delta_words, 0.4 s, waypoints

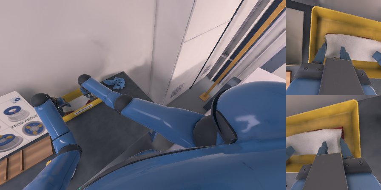R -411 656 478, -30 93 22, 77 10 63, 44. L -561 655 360, -16 93 33, 80 -7 60, 48. Base. Camera 703, 0 81 58, 100 0 0

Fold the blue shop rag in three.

R right 1 up 1 away 1 tipaway 0 open 4 L right 0 tipaway 0 open 1 B500500500
